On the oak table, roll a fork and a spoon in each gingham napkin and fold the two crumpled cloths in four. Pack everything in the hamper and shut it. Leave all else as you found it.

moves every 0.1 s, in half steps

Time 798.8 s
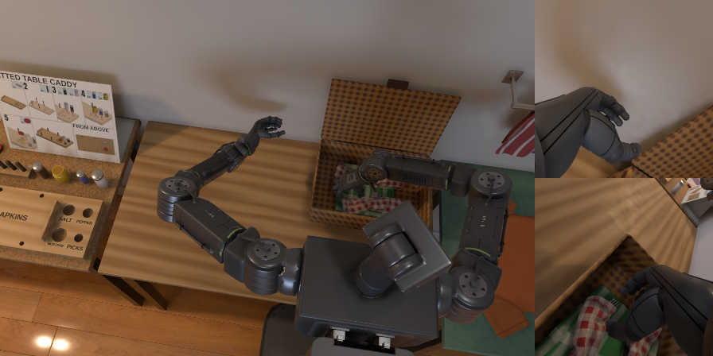C563 R574823396528596496405528515052t513513604i517573605m503582605r490572602l477573592e644746362 L515798445598505517517483403035t513484605i518437605m503437605r489436602l477434592e448753359

R542454504507524514500t500500501i500499500m500498500r500501500l500501500
R550460506507528516500t501516498i500492500m500498500r500501500
R554462506507530516500t500499500i500499500m500498500r500499500l500499500
R554464508507532516500m500495500
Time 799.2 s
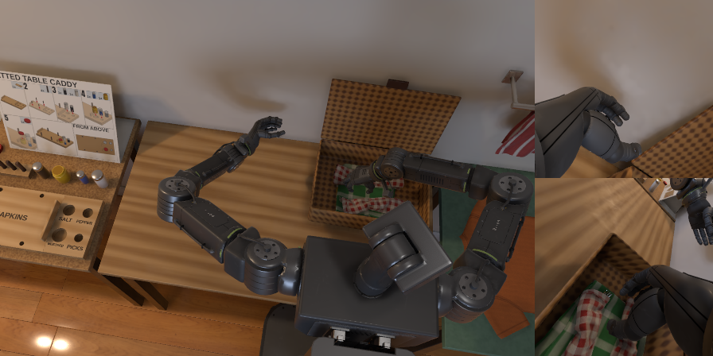C563 R581816397520598496407520529041t513519604i517568605m504577605r490572602l477574592e654743357 L515798445598505517517483403035t513484605i518437605m503437605r489436602l477434592e448753359

R556466507507532516500m500495500
R554466508507532518500m500495500
R554464506507530518500m500496500
R552466506507530516500
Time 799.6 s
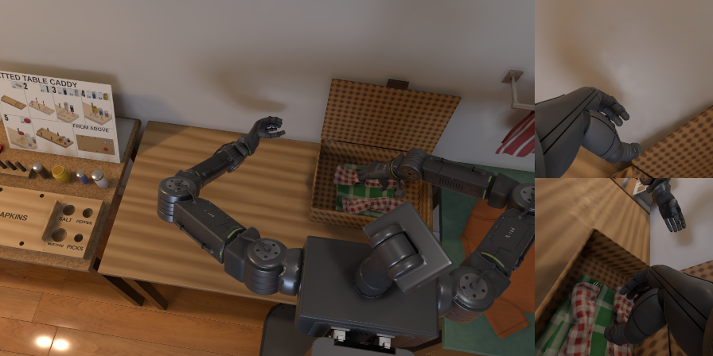C563 R589810399510599497412510546048t512509604i517570605m504571605r490571602l477572592e663742349 L515798445598505517517483403035t513484605i518437605m503437605r489436602l477434592e448753359

R550468506507528516500
R544472504505524514500
R536476502505520512500
R526484501502514508500
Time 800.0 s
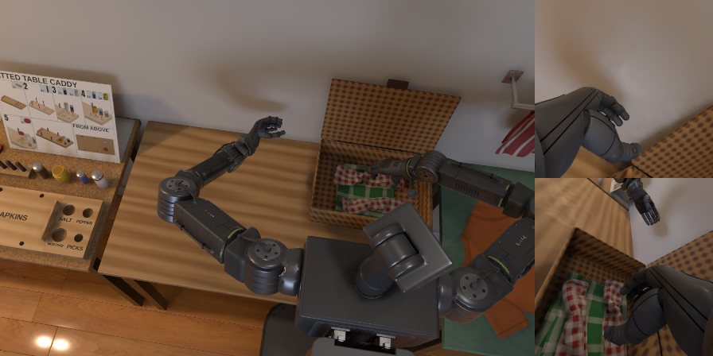C563 R596806400502600500419502558048t512509604i517570605m504570605r490571602l477572592e670741341 L516798445598505517517483403035t513484605i518437605m503437605r489436602l477434592e448753359

hold
hold
R502498498500502500500
R500498498
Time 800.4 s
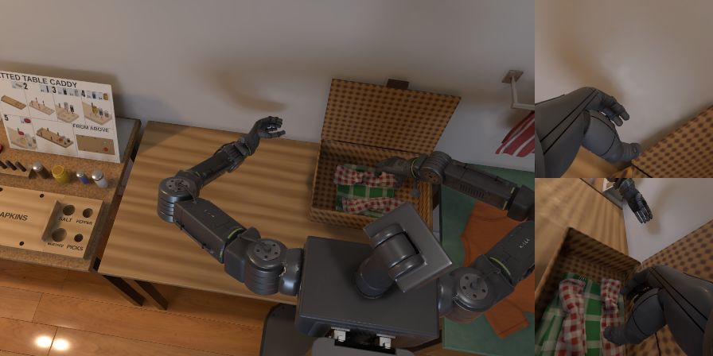C563 R598805400500600500421500561048t512509604i517570605m504570605r490571602l477572592e671741339 L516798445598505517517483403035t513484605i518437605m503437605r489436602l477434592e448753359

hold
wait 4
R498498498
hold
hold
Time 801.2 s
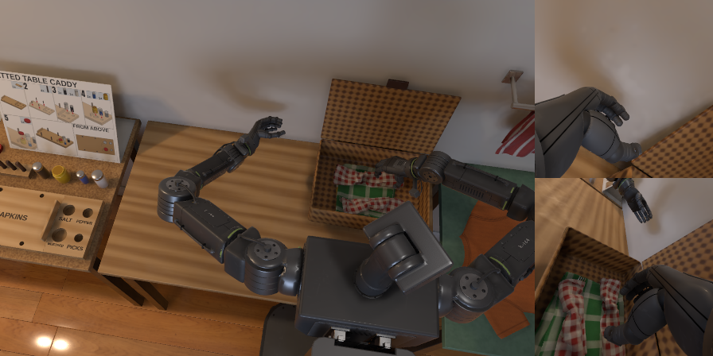C563 R598804400500600500421500561048t512509604i517570605m504570605r490571602l477572592e671741340 L516798445598505517517483403035t513484605i518437605m503437605r489436602l477434592e448753359

hold
hold
R502484500504504504500t500501500i500499500m500498500r500495500l499496500 L504498500t500494500i500504500m500505500r500505500l500505500
R502466500508508508500t501510500i500495500 L510498506502500500500
R504446504515512513500t500502500i500498500r500498500l500498500e517482477 L516500509i500504500r500505500l500505500
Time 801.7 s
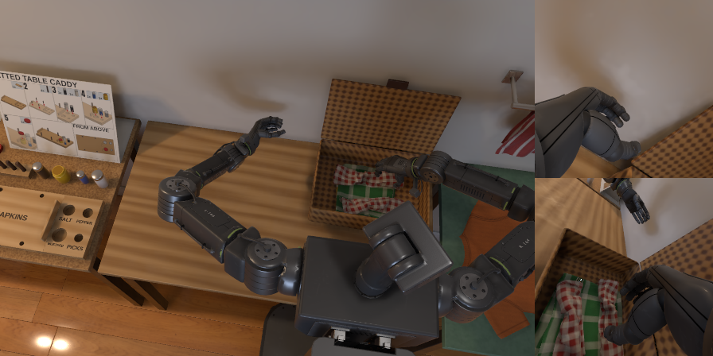C563 R598803401499600502422498563045t513511604i517569605m504569605r490567602l477569592e672740339 L516798445598505517517483403028t513481605i518440605m503440605r489440602l477438592e448753359

R504432504517516517500t500506500i500496500m500498500r500499500l500499500 L521500513t500497499i500501500m500501500r500503500l500503500
R504422506519518519500t501517497i500490499m500493499 L523500515t501488497i500506499m500503499
R504418508519518519500t500501500i500499500m500499500 L523500517502500500500t500499500i500501500m501500500
R504416508521518519500t500495500m500499500 L525502517t500493498i500504499m500502499
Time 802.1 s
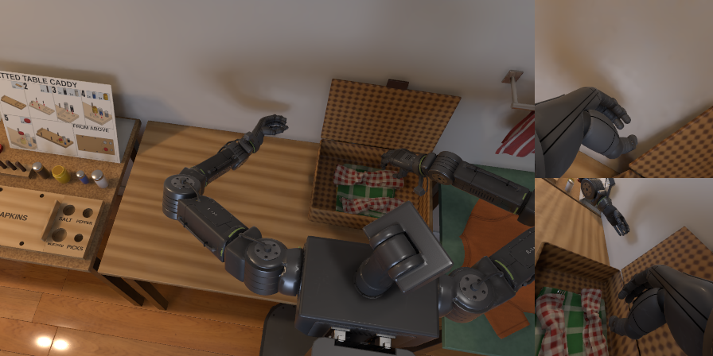C563 R598791402490599512429485569026t513524603i517561605m504564605r490566602l477568592e675737333 L519798448598505517517484403016t513473603i517444605m503443604r489442602l477441592e451754362

R504416508521518521500 L523502517t499506502i500499501m500500501
R504416508521518521500 L525502517t500505501
R504418506519520521500 L523500517502498500500
R504426506515522521500 L525500517
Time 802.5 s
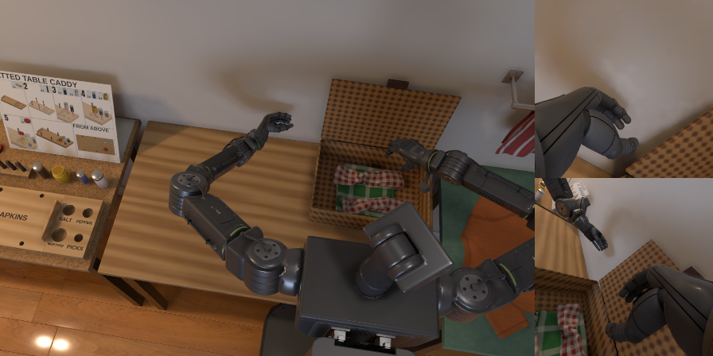C563 R599778404481595524439469573040t513513604i517566605m504565605r490566602l477568592e678736328 L523799451599505517517485403022t513478605i518443606m503443605r489443602l477441592e454756365

R502436506511524524500 L523502515t500501500
R502446504507524526500 L525502515502500500500
R502452504503526528500 L525502515
R502454504501528528500 L527500513502500500500
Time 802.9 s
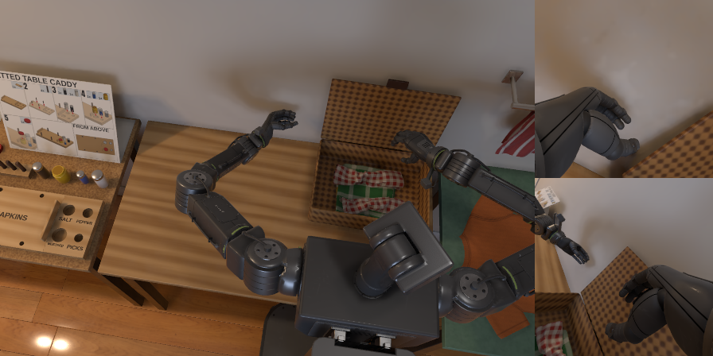C563 R599768406472591532454458578040t513513604i517566605m504565605r490566602l477568592e679737325 L527799454598505517517486403023t513479605i518443606m503443605r489443602l477441592e458758367

R502456504501528528500 L527500511502500500500
R502456504501528528500 L526500509
R502458502501528528500 L528502507
R504456504499528528500 L528500507
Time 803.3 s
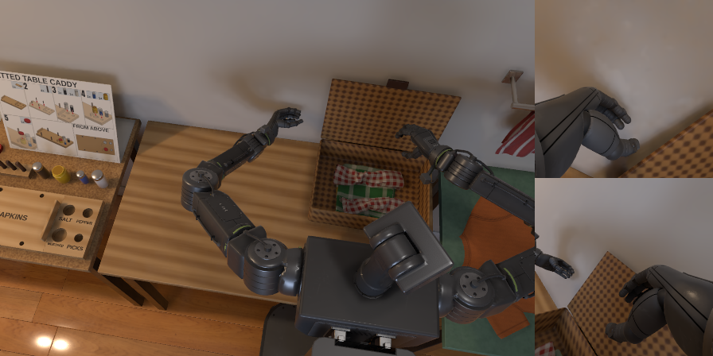C563 R599761407464586537474453584040t513513604i517566605m504565605r490566602l477568592e680739323 L531799456598505517517487402023t513479605i518443606m503443605r489443602l477441592e461759369

R502456502499528528500 L530500505
R502456504499528528500 L528500503
R502458502501528528500e496504506 L530500501
R502458504501528528500e496502508 L530500499
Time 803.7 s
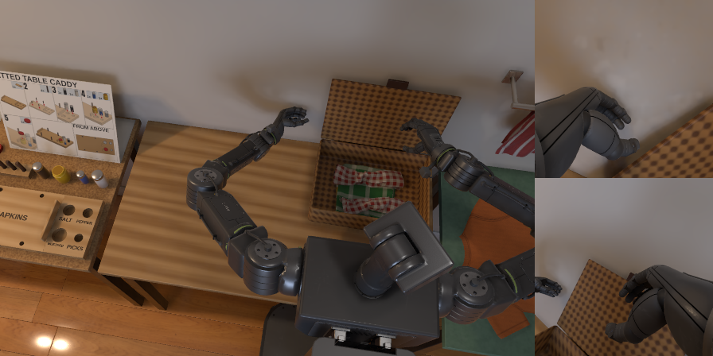C563 R599754408457580543494451587040t513513604i517566605m504565605r490566602l477568592e680740323 L536800456598505517517487402023t513479605i518443606m503443605r489443602l477441592e464761370

R500458502501528528500 L530500499
R500456502501528528500 L530500499
R500458502499528528500 L530500499
R502460504499526526500 L526500499
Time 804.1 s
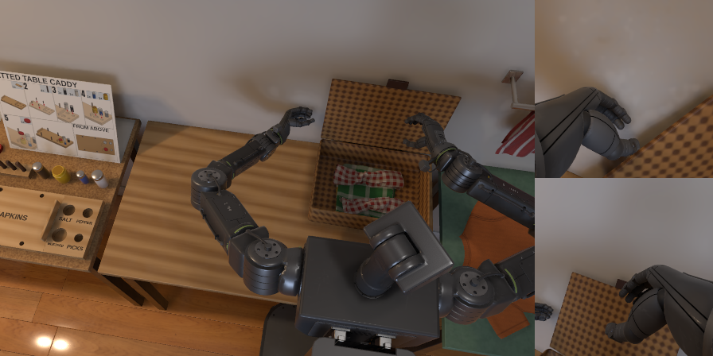C563 R599747409453573550516451586040t513513604i517566605m504565605r490566602l477568592e679740325 L541800457598505517517487402023t513479605i518443606m503443605r489443602l477441592e466763371

R500464502501524524500 L524500497
R500468502501520520500 L522500497
R500474500501516516500 L518498497
R500482500500510510500 Lm500499500
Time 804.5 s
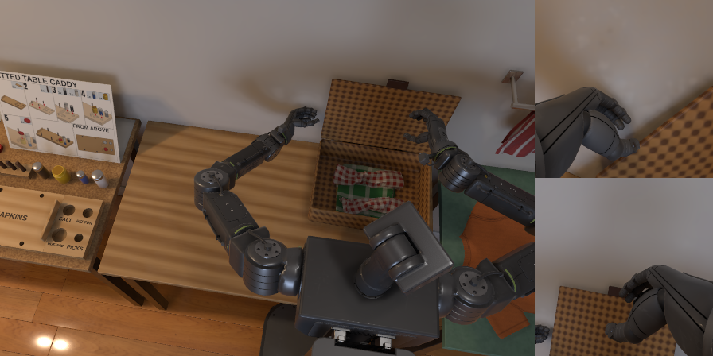C563 R600742410451567556532454583040t513513604i517566605m504565605r490566602l477568592e678741328 L544800457598505517517487402023t513479605i518443606m503444605r489443602l477441592e468764371

hold
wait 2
Lm500498500
hold
L506498498
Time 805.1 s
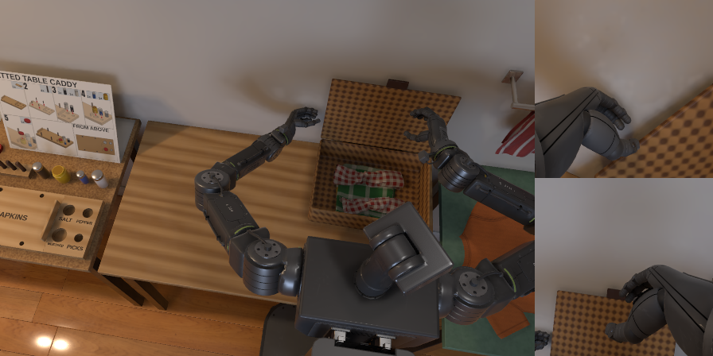C563 R599741410450566557534455582040t513513604i517566605m504565605r490566602l477568592e677741329 L545800457598505517518487403022t513479605i518443606m503444605r489443602l477441592e468765371

L510498498m500497500
L514498497
L520498497
L524498497
